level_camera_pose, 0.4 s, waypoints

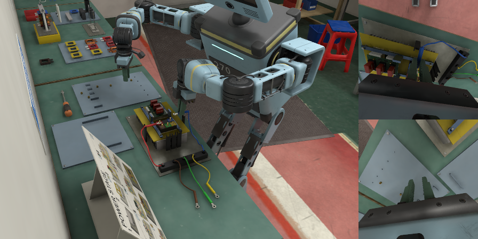R -223 766 1314, 0 100 1, -12 1 -99, 22. L 35 795 1091, -9 99 -4, 47 1 -88, 8. Base. Camera 911, 2 61 79, 100 -3 0
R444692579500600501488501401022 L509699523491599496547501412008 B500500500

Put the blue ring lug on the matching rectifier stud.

R444692578 L507701524490599496544501410000
